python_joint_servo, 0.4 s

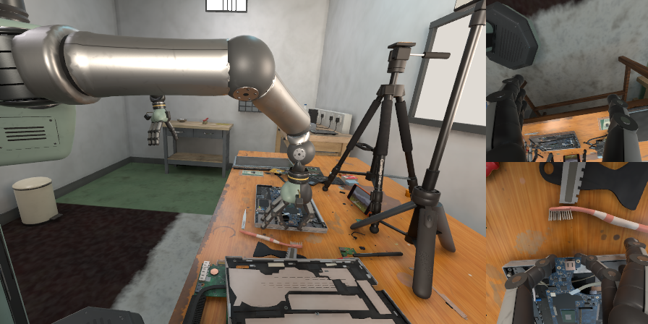R joints 98 42 -124 69 -65 15 -17, 610 -406 776, 0 -1 -100, -71 71 0, 24, tips 0 -24 144, 23 90 139, 0 19 146, -23 90 139. L joints 126 58 -125 114 -70 17 -11, 499 294 934, 7 -15 -99, 91 42 0, 126, tips 0 76 145, 23 -74 147, 0 -74 147, -23 -74 147. Torso joints 659. Camera 90 -750 1148, 63 72 -28, 76 -65 5
right.servo_j([1.708, 0.737, -2.169, 1.201, -1.132, 0.263, -0.293])
right.gripper.move(0.024)
right.move_thumb(0.000, -0.024, 0.144)
right.move_index(0.023, 0.090, 0.139)
right.move_middle(0.000, 0.019, 0.146)
right.move_ring(-0.023, 0.090, 0.139)
left.servo_j([2.196, 1.009, -2.176, 1.983, -1.216, 0.298, -0.187])
left.gripper.move(0.126)
left.move_thumb(0.000, 0.076, 0.145)
left.move_index(0.023, -0.074, 0.147)
left.move_middle(0.000, -0.074, 0.147)
left.move_ring(-0.023, -0.074, 0.147)
torso.move(0.659)

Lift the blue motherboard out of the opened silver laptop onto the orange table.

right.servo_j([1.756, 0.816, -2.101, 1.406, -1.206, 0.182, -0.064])
right.gripper.move(0.019)
right.move_thumb(0.000, -0.020, 0.144)
right.move_index(0.023, 0.091, 0.139)
right.move_middle(0.000, 0.016, 0.145)
